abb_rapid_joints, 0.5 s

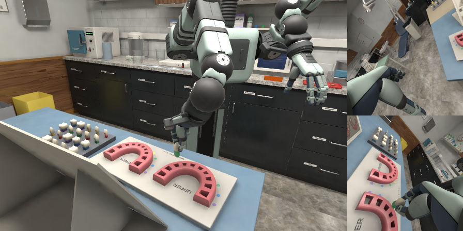R joints 120 -1 -5 77 24 -80 143, 466 -295 100, -2 -1 -100, -98 -20 2, 5, tips 13 28 104, 13 54 105, 6 38 53, -9 36 47. L joints 145 10 55 118 54 -2 12, 471 46 230, 0 0 -100, -100 0 0, 81, tips 13 10 103, 18 -89 104, 3 -89 105, -11 -90 102. Torso joints 755. Base. Camera 933 -408 395, -90 19 -39, 20 98 2
T_ROB_R: MoveAbsJ [120.3,-1.3,-5.3,76.7,23.8,-79.6,142.9], vmax, fine, tool0;
T_ROB_R: g_MoveTo 4.9;
T_ROB_R: Set_thumb [12.7,28.2,104.0];
T_ROB_R: Set_index [13.0,53.7,104.9];
T_ROB_R: Set_middle [5.5,37.8,52.6];
T_ROB_R: Set_ring [-8.7,35.5,47.0];
T_ROB_L: MoveAbsJ [145.0,10.4,55.1,117.6,54.4,-2.1,12.3], vmax, fine, tool0;
T_ROB_L: g_MoveTo 80.6;
T_ROB_L: Set_thumb [12.6,10.3,103.3];
T_ROB_L: Set_index [17.8,-89.0,104.3];
T_ROB_L: Set_middle [3.4,-89.5,105.3];
T_ROB_L: Set_ring [-10.6,-90.1,102.1];
Set_torso [754.8];
Set_base [0.0,0.0,0.0];

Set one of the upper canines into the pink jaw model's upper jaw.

T_ROB_R: MoveAbsJ [116.2,-1.7,-5.5,74.0,24.4,-79.3,143.7], vmax, fine, tool0;
T_ROB_R: g_MoveTo 0.0;
T_ROB_R: Set_thumb [13.7,41.7,99.0];
T_ROB_R: Set_index [15.0,40.8,100.5];
T_ROB_R: Set_middle [5.5,37.8,52.5];
T_ROB_R: Set_ring [-8.7,35.6,46.9];
T_ROB_L: MoveAbsJ [145.0,10.4,55.2,117.6,54.5,-2.1,12.3], vmax, fine, tool0;
Set_base [-0.2,0.0,0.0];
